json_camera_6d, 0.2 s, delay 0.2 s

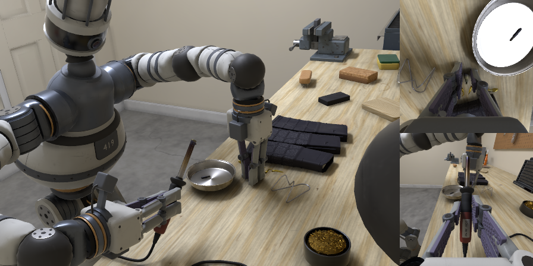R -60 118 721, 62 -19 76, 78 13 -61, 20. L 112 86 909, 9 90 44, -72 -24 65, 16. Camera 499, -9 -90 -43
{"right": {"position": [-0.060, 0.118, 0.721], "rotation": [-0.015, -0.974, -0.228, 0.783, 0.130, -0.608], "gripper": 0.020}, "left": {"position": [0.112, 0.086, 0.909], "rotation": [-0.687, 0.371, -0.625, -0.721, -0.244, 0.648], "gripper": 0.016}}

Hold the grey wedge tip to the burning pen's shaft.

{"right": {"position": [-0.060, 0.118, 0.721], "rotation": [-0.016, -0.973, -0.229, 0.783, 0.130, -0.608], "gripper": 0.000}, "left": {"position": [0.113, 0.090, 0.910], "rotation": [-0.687, 0.371, -0.625, -0.721, -0.243, 0.648], "gripper": 0.016}}
